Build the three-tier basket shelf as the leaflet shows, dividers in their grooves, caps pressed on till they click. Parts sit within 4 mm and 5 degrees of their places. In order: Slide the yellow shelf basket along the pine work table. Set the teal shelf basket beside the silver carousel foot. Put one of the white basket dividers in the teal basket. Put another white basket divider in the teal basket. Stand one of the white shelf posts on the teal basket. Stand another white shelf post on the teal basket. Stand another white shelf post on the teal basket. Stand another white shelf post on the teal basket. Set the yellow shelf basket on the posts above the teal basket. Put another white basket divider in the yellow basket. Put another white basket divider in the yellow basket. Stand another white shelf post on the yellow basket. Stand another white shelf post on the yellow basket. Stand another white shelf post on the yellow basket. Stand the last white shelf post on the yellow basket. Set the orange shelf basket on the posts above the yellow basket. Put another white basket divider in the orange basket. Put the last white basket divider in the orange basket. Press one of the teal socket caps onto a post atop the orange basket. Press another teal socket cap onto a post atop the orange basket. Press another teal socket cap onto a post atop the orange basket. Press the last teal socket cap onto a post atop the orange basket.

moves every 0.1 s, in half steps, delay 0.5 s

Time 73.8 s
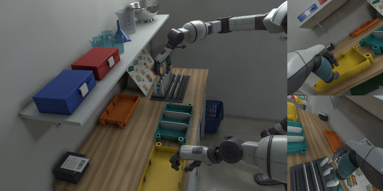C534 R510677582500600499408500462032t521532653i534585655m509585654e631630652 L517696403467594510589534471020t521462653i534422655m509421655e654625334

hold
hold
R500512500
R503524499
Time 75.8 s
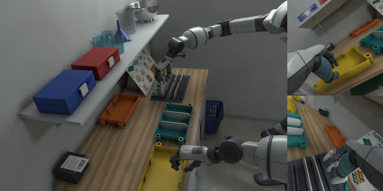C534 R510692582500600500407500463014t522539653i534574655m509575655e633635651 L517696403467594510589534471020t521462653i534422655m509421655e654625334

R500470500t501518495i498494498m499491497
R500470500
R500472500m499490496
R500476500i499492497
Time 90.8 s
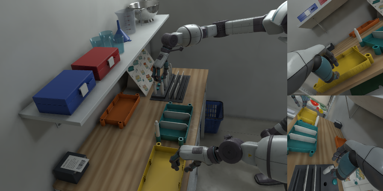C534 R506681569500600500425500433033t521531653i534584655m509585655e622635645 L517696403467594510589534471020t521462653i534422655m509421655e654625334

R502522501i500493499m500495500
R500510500t500504500i500493499m500495500
Rt500504500i500494500m500495500
Rt500504500i500495500m500495500
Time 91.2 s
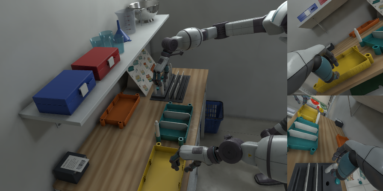C534 R506689569500600500425500433032t521531653i534584655m509585655e623637644 L517697403467594510590534471020t521462653i534422655m509421655e654625334

Rt500504500i500495500m500494500
Rt500501500i500499500m500499500
Rt501510497i499495498m500496497
Rt502520493i498492496m499492495
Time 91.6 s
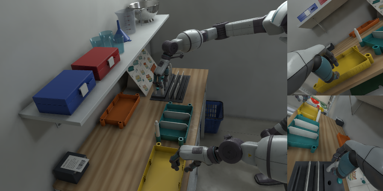C534 R506692570500600500425500433018t522538653i534574654m509578655e623637644 L517696403467594510589534471020t521462653i534422655m509421655e654625334

R500496500t502526490i497488495m499488494
R500484500t502523492
R500474500m500487495
R500468500t501516495i498492497m500490496
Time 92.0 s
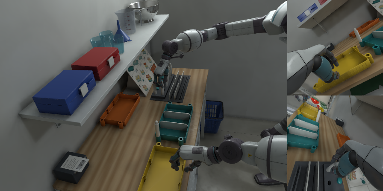C534 R506692570500600500425500433014t522539654i534571655m509575655e623637644 L517696403467594510589534471020t521462653i534422655m509421655e654625334

R500470500t500515495m500491496
R500474500
R500482500
hold
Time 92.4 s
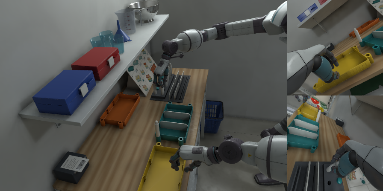C534 R506690570500600500425500433009t522542652i534570654m508575654e623637644 L517697403467594510590534471020t521462653i534422655m509421655e654625334

hold
hold
hold
R501490498
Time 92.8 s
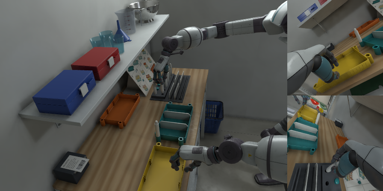C534 R506685570500600500425500433010t522542653i533570654m509575654e622635645 L517696403467594510589534471020t521462653i534422655m509421655e654625334

R500480494
R503478480500502500500
R508484458
R511490432500506500500i499493498
R513492412500508500500e474504478
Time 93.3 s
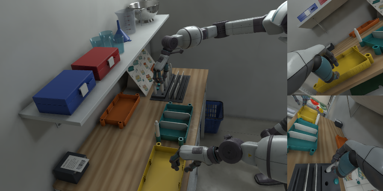C534 R506684570500600500425500433010t522542653i533570654m509575654e622635645 L517696403467594510590534471020t521462653i534422655m509421655e654625334

R517492396500508500500
R517488388499508502500t500518494i498492497m499490496
R518486386499510502500t500521493i498491496m499488495
R518486386501510503500t501523492i498489496m499487495
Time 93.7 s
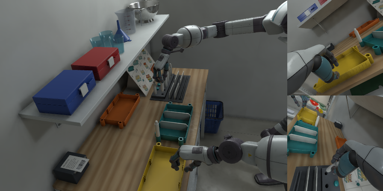C534 R507680564500600500425500434010t522542653i533570654m509575654e620635643 L517696403467594510589534471020t521462653i534422655m509421655e654625334

R518486386502510501500e451512445
R518488386500510500500i498490497m500487494e449510440
R518490386500510500500e450512436
R518494386499510502500e450518430
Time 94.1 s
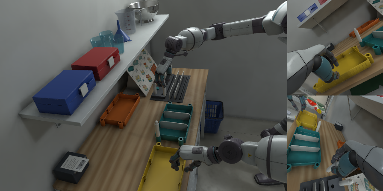C534 R510678543500600500421500439010t522542653i534570654m508575654e612638636 L517696403467594510590534471020t521462653i534422655m509421655e654625334

R518492386499510502500e449516426
R518496386499510502500e451516420
R518498386499508502500e453514414
R518500386502508501500
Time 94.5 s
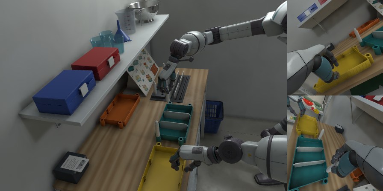C534 R514676521500600500416500445009t522543652i534568654m508575655e602640624 L517696403467594510589534471020t521462653i534422655m509421655e654625334

R518504386502510501500
R518504386499510502500
R520506386499510502500e466512402
R519508390501508503500e468506402
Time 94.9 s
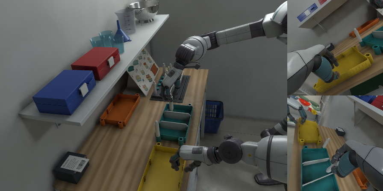C534 R517675497499600500413499451009t522542653i534568654m508575654e592643609 L517696403467594510590534471020t521462653i534422655m509421655e654625334

R515508400501508503500e474504409
R514514416500506500500e484508423
R510516446499506502500
R505522472
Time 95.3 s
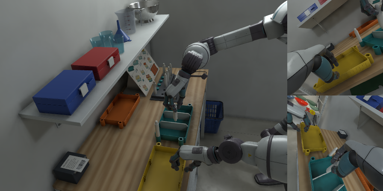C534 R520676475499600500410499457009t522542653i534568654m508575655e584647589 L517697403467594510590534471020t521462653i534422655m509421655e654625334

R503516492
hold
R500500500
hold
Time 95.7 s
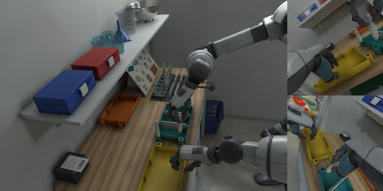C534 R523678456499600501408500462009t522542653i534568654m508575655e580648573 L517696403467594510590534471020t521462653i534422655m509421655e654625334

hold
R499508502496500499500
R496514505494500498500
R496522505
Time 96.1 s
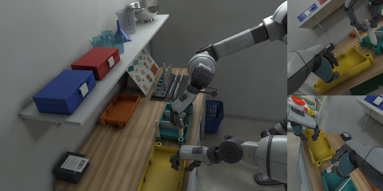C534 R523680454498600501407499463009t522542653i534568654m508575654e581649572 L517696403467594510589534471020t521462653i534422655m509421655e654625334

R497520501
R500522500
R500522500
R502522501
R502520501
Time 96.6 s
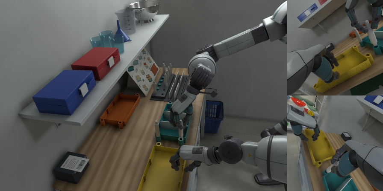C534 R523682454499600499407499463009t522542653i534568654m508575655e582651574 L517697403467594510590534471020t521462653i534422655m509421655e654625334

R500512500
hold
hold
hold
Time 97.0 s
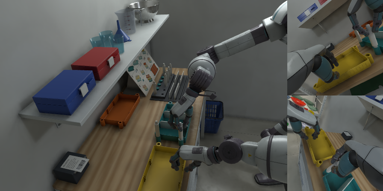C534 R523687454499600499407499463009t522542653i534568654m508575654e583653574 L517696403467594510590534471020t521462653i534422655m509421655e654625334

Rt500511496i498496498m500493497
R499502502t501500500i500499500m500499500
Rt500499500i500501500m500501500
hold
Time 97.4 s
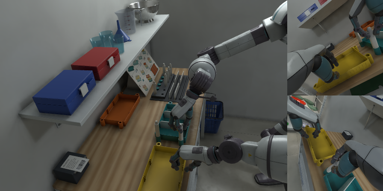C534 R523688454499600499407498463009t521542652i534569654m508575654e583654574 L517696403467594510589534471020t521462653i534422655m509421655e654625334

R500500500t500500499i500501500m500501500
R498498499t500499500i500501500m500501500
R498486499t500496500i500506500m500505500
R500474500t500491500i501514500m500509499e491484501
R500456500t500491500i499514500m500509499e489474502
R501448503t500495500i499509500m500504500e487472502
R500444513i499503500m501500500
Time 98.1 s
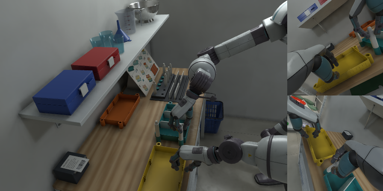C534 R523688454499600499407499463014t522540652i535570654m508577655e583654574 L517696403467594510589534471020t521462653i534422655m509421655e654625334

R498454529
R495474558m500499500
R493494582
R492508605e528498592
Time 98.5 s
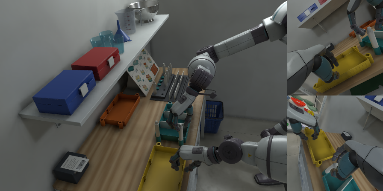C534 R523681454499600499407498463034t522531653i534584654m508587654e581650574 L517696403467594510589534471020t521462653i534422655m509421655e654625334

R493506614e533494600
R491504618e539492602
R493504618501500498500e542492599
R491502618e545488596
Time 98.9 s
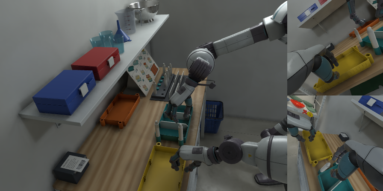C534 R522675464498600499407498463034t521531653i534585654m509585654e583648583 L517697403467594510589534471020t521462653i534422655m509421655e654625334

R491502618e549486593
R491500618501500498500e552484590
R493502620e555482586
R493500618e556480583
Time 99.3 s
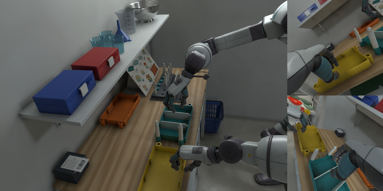C534 R521676487498600499407498463034t521531653i534585654m509585654e590646603 L517696403467594510589534471020t521462653i534422655m509421655e654625334

R491502618e558478579
R491502618501500498500e558476573
R491500619e559474569
R491502619e560474565
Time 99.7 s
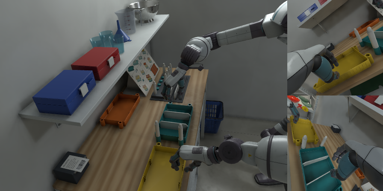C534 R520676511499600499407498463033t522531653i534585654m509585654e601643621 L517696403467594510589534471020t521462653i534422655m509421655e654625334

R491504619e561474561
R491502618e558472554
R493502618501500498500e558470552
R493502618e556470547
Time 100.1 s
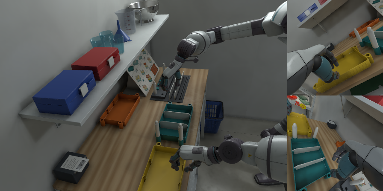C534 R518676535499600499407499462033t521531653i534585654m509585654e613639636 L517696403467594510589534471020t521462653i534422655m509421655e654625334

R491500618
R491500618
R492498616
R492498603
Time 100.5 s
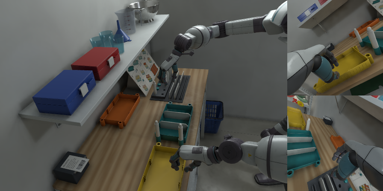C534 R517677559500600499407499462033t522531653i534585654m509585654e625633647 L517696403467594510589534471020t521462653i534422655m509421655e654625334

R494500585
R496512554
R498518531503502499500
R499516510
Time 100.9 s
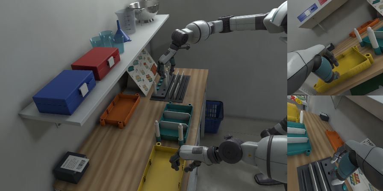C534 R516676582500600499407500462033t521531653i534585654m509585654e636628655 L517696403467594510589534471020t521462653i534422655m509421655e654625334

hold
hold
hold
R500512500
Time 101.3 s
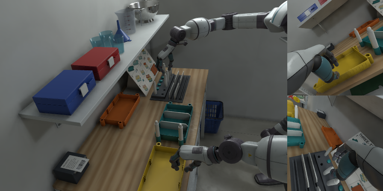C534 R515678595500600499407500463033t521531653i534585654m509585654e640626658 L517696403467594510589534471020t521462653i534422655m509421655e654625334

R498526499
R498538499e497506497
R498538499e497506497
R499536502e499508497
R500536500i500499500m500499500e501510498
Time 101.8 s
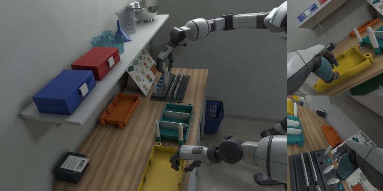C534 R515679595500600500407500463033t521531653i534585654m509585654e640627658 L517696403467594510589534471020t521462653i534422655m509421655e654625334

R500530500t500503500i500496500m500496500
R500524500
R500516500i500496500m500496500
Rt500503500i500496500m500496500
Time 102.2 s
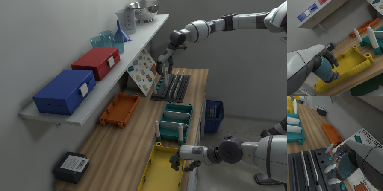C534 R514686595501600500407501463033t521531653i534585654m509585654e640628657 L517696403467594510589534471020t521462653i534422655m509421655e654625334

Ri500496500m500496500
Ri500496500m500496500
Rt500503500i500496500m500496500
Ri500496500m500496500
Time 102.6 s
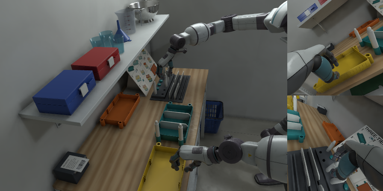C534 R514692595500600500407500463027t522533653i534581654m509582654e640630657 L517696403467594510589534471020t521462653i534422655m509421655e654625334

Rt500503500i500495500m500496500
R500498500t499503500i500495500m500496500
R500490500t499498500i500495500m500501500
R500480500t500504499i499498499m500498499
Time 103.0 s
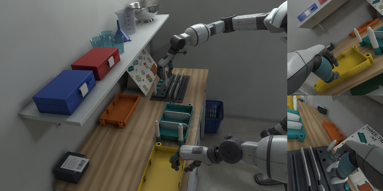C534 R514692595500600500407500463020t522536653i534577654m509577654e640630657 L517696403467594510589534471020t521462653i534422655m509421655e654625334

R500472500t502515496i498495498m500494497
R500470500t502520494i498494497m500492496
R500472500t502517495
R500476500i499492497m499491497
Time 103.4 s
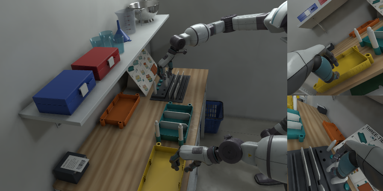C534 R514692595500600500407500463014t521537653i534572655m509573655e640630657 L517696403467594510589534471020t521462653i534422655m509421655e654625334

R500484500
hold
hold
hold
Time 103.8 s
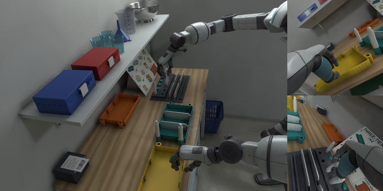C534 R514687595500600500407500463012t522540652i533571654m509573654e640628657 L517696403467594510589534471020t521462653i534422655m509421655e654625334

R501490498
R499480496
R501476479
R502480456
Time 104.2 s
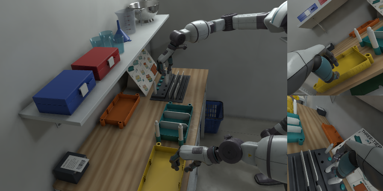C534 R515684595500600500407500463011t522540652i534570654m508573655e640628657 L517696403467594510589534471020t521462653i534422655m509421655e654625334

R501482429499500502500
R502480408501498503500e465510479
R503480393501498503500e455512472
R505480386501500503500t501518495i498492497m500490495e448518465
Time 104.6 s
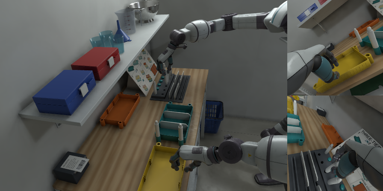C534 R514681595500600500407500463011t522540652i534570654m508573655e640627657 L517696403467594510589534471020t521462653i534422655m509421655e654625334

R506486384501500503500t502521494i498491497m500489495e446524460
R509494382501500503500t502523493i498489496m499487494e447526458
R508500384e444526453
R510506385501500503500i497489496e445530450
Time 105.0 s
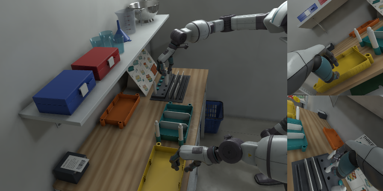C534 R515678580499600500407499462011t522540652i534570654m508573655e633629653 L517696403467594510590534471020t521462653i534422655m509421655e654625334

R510514398i497490496e452530450
R510520415e462528457
R507524448
R505526474t501519493i498491496m500488494
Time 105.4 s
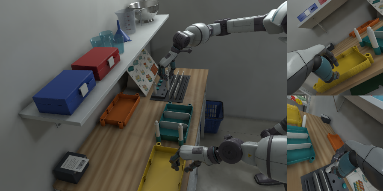C534 R516675557498600501407498463010t522541653i534570654m509573655e622634645 L517696403467594510590534471020t521462653i534422655m509421655e654625334

R501516492t500514496i498493498m500491496
hold
hold
Rt500515495
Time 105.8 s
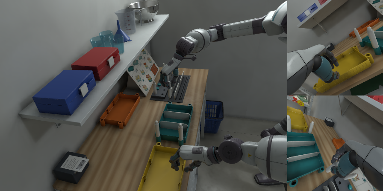C534 R517678537497600502407498463010t522541653i534570654m508573655e614640636 L517697403467594510590534471020t521462653i534422655m509421655e654625334

hold
R497502501
R493504502497500497500
R491510501
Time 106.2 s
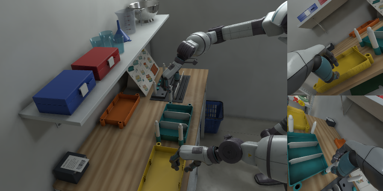C534 R518681535497600502407498463010t522540653i533570654m508573655e614641636 L517696403467594510589534471020t521462653i534422655m509421655e654625334

R496514501
R500520500
R500522500
R500524500
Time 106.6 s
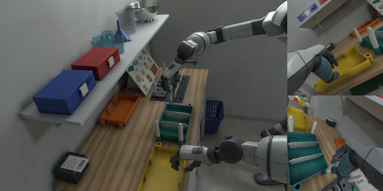C534 R517681536497600502407498463010t522540653i533570654m508573655e613641635 L517696403467594510589534471020t521462653i534422655m509421655e654625334

R500522500
R500516500
R500508500
Rt500516495i499493497m500490495
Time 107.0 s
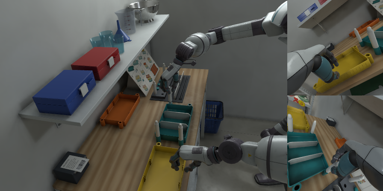C534 R517684536498600500407499463010t522540653i533570654m508573655e614643635 L517697403467594510590534471020t521462653i534422655m509421655e654625334

Rt500519494i499492497m500489495
Rt500521493i498491496m500488494
Rt500517494i498493497m500490495
R500502500t500506498i499498499m500497498
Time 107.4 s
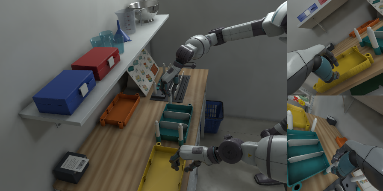C534 R516688536498600500407498463010t522540653i533570654m508573655e614644635 L517696403467594510589534471020t521462653i534422655m509421655e654625334

R500500500t500499500i500501500m499500500
Rm499500500
Rt500499500i500501500m500501500
Rt500499500i500501500
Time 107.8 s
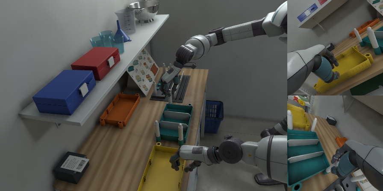C534 R516688536498600500407498463010t522540652i534570654m509573654e614644635 L517696403467594510589534471020t521462653i534422655m509421655e654625334

R500496500t500497500i500503500m500503500
R500486500t500493500i500510500m500509500
R500472500t500491500i500514500m501511499
R500456500t500494501i500510501m501507500
R499446502t500499500e490474503
R492444510500502500500e492470506
R486452523499506497500t500502500
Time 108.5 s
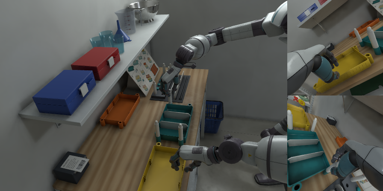C534 R516688536498600500407498463018t522536653i534573654m508576655e614644635 L517696403467594510590534471020t521462653i534422655m509421655e654625334

R472474543499512497500
R459496564500518500500
R447508586500522500500
R442508596501524498500
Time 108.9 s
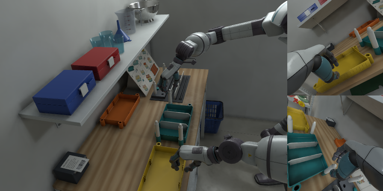C534 R516679536498600500407498463035t522530653i534585655m509585654e613639636 L517696403467594510589534471020t521462653i534422655m509421655e654625334

R438506601501526498500e509488511
R439504598500526500500e504488508
R445504587500524500500e502490507
R457506570500520500500
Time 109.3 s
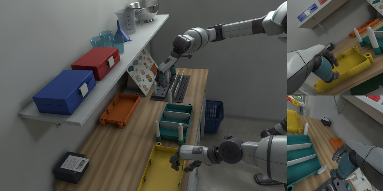C534 R510674545499600500404499472033t522531653i534585655m509585654e614637638 L517697403467594510589534471020t521462653i534422655m509421655e654625334

R472514543502512501500
R486520523501506503500
R496518507
hold
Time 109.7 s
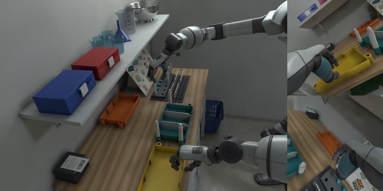C534 R499676565500600499401500489033t522531653i534585655m509585654e615635639 L517696403467594510589534471020t521462653i534422655m509421655e654625334

hold
hold
hold
R501512498
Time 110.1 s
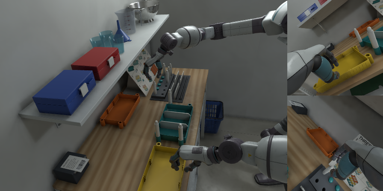C534 R494679573501600499400500496033t522531653i534585655m509585654e615636639 L517696403467594510590534471020t521462653i534422655m509421655e654625334

R503524499
R503536497
R501538498
R501540498
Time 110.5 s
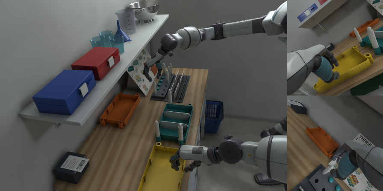C534 R494679574500600500400500496033t522531653i534585655m509585654e615636639 L517696403467594510589534471020t521462653i534422655m509421655e654625334

R500536500t500501500i500497500m500498500
R500530500t500505500i500493500m500495500
R500524500m500495500
R500514500t500504500i500493500m500495500
